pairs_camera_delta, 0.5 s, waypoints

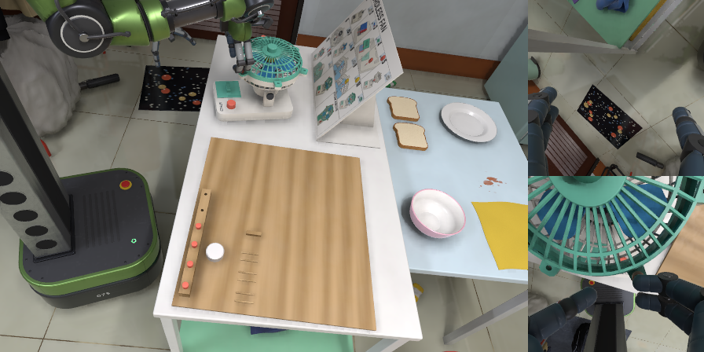R -73 -296 997, -11 61 78, 36 76 -54, 36, tips 0 -28 129, 12 24 127, -12 27 131. L -321 -446 1353, 21 41 89, -80 59 -8, 126, tips 0 75 145, 12 -74 147, -12 -74 147. Base. Camera 1578, 11 -61 -79

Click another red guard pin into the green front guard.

R: position x=-2 y=+8 z=+8 rotation rx=+0.1 ry=-0.4 rz=+0.3 grip=+3 thumb thumb_x=+0 thumb_y=+0 thumb_z=+0 index index_x=+0 index_y=+7 index_z=+8 middle middle_x=+0 middle_y=+0 middle_z=+0 | L: position x=+1 y=+0 z=+0 rotation rx=+0.0 ry=-0.1 rz=+0.0 index index_x=+0 index_y=+0 index_z=+0 middle middle_x=+0 middle_y=+0 middle_z=+0 | base forward=+0 left=+0 turn_left=+0.0
